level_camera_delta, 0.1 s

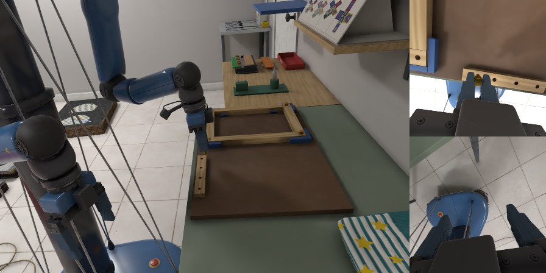R -270 448 445, 14 99 -5, -36 0 -93, 94. L -45 472 800, 11 99 -1, -3 -1 -100, 14. Base. Camera 555, -4 48 87, 100 9 0

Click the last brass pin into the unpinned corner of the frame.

L507500548501500500486 B500500500
